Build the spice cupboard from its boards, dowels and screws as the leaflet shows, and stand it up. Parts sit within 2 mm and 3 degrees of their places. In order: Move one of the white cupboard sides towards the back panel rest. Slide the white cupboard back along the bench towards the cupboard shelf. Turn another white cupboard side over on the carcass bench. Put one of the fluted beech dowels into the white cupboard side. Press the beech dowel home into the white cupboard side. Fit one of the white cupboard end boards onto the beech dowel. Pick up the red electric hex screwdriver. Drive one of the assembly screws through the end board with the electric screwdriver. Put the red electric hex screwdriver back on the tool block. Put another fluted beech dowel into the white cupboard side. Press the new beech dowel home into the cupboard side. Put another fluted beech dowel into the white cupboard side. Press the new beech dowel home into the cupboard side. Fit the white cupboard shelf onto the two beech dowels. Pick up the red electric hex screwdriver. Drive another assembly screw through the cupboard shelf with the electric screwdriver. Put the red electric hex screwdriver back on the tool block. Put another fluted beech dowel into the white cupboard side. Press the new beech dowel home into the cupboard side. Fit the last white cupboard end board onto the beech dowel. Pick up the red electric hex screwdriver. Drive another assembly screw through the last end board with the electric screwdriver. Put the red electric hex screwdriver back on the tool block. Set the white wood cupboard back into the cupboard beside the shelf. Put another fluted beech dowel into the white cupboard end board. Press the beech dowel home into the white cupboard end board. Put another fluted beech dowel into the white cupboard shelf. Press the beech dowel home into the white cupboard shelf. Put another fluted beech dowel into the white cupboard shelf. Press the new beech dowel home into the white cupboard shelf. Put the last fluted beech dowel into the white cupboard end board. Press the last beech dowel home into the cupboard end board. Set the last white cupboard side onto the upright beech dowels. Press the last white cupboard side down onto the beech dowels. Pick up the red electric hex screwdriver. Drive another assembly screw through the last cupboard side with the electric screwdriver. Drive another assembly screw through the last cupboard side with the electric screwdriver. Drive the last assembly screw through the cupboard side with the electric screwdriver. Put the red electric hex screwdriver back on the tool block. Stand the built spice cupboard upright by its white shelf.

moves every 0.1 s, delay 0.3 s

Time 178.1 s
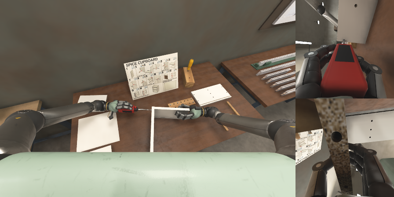C557 R551666333400500502498496400009t500486644i523512646m500513646r477514646e624595278 L473664340600502493498600498035t500524643i523471646m500471646r477512637e387597288 E500557

R490502499499500500500 L511498498
L511498498
R490502498500500500500 L511498498
L512498499
hold
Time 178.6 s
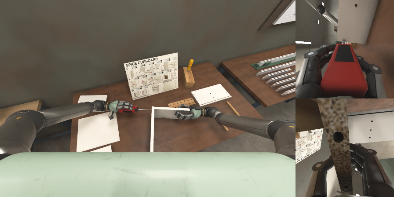C557 R551666333400500502498498400009t500486644i523512646m500513646r477514646e624596278 L474664340600502493498600498035t500524643i523471646m500471646r477512637e387598288 E500557

L511497498
R490502498499500500500 L512497498
hold
L511498498
L511498498
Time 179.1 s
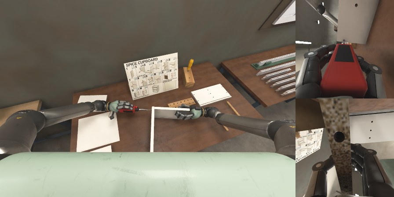C557 R552666332400500502498499400009t500486644i523513646m500513646r477513646e624596278 L474664340600502493498600497035t500524643i523471646m500471646r477512637e388598288 E500557

hold
hold
hold
hold
hold
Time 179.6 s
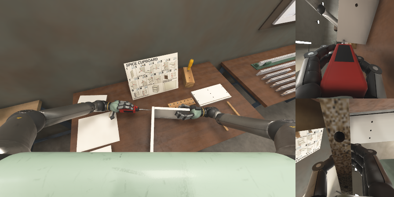C557 R552666332400500502498499400009t500486644i523513646m500513646r477513646e624595278 L475664340600502493498600497035t500524643i523471646m500471646r477512637e388598288 E500557

L503498499500500500500
L496498499496500500500
L488498500498500500500
L480498501502500500500
L475498502
